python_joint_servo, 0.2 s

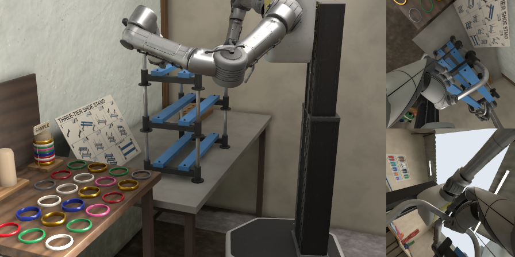R joints 53 88 -123 107 -4 106 -9, 234 -322 433, -22 97 -13, -45 2 89, 9, tips 16 36 135, 26 61 135, 7 62 134, -12 46 60. L joints 36 61 -20 90 -64 100 -74, 513 235 523, -30 -95 -12, 0 -12 99, 29, tips 15 -28 134, 26 -73 135, 7 -73 135, -11 -43 72. Torso joints 826. Base. Camera 294 2029 809, 6 -95 -31, -100 -6 0
right.servo_j([0.923, 1.531, -2.140, 1.875, -0.065, 1.850, -0.150])
right.gripper.move(0.009)
right.move_thumb(0.016, 0.036, 0.135)
right.move_index(0.026, 0.061, 0.135)
right.move_middle(0.007, 0.062, 0.134)
right.move_ring(-0.012, 0.046, 0.060)
left.servo_j([0.628, 1.064, -0.349, 1.578, -1.122, 1.737, -1.295])
left.gripper.move(0.029)
left.move_thumb(0.015, -0.028, 0.134)
left.move_index(0.026, -0.073, 0.135)
left.move_middle(0.007, -0.073, 0.135)
left.move_ring(-0.011, -0.043, 0.072)
torso.move(0.826)
base.move(0.000, 0.000, 0.000)

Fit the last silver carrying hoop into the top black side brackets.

right.servo_j([0.874, 1.582, -2.085, 1.969, 0.079, 1.814, -0.063])
right.gripper.move(0.000)
right.move_thumb(0.017, 0.068, 0.122)
right.move_index(0.022, 0.044, 0.127)
right.move_middle(0.006, 0.050, 0.129)
left.servo_j([0.626, 1.063, -0.350, 1.577, -1.124, 1.736, -1.297])
left.move_index(0.026, -0.072, 0.135)
torso.move(0.827)
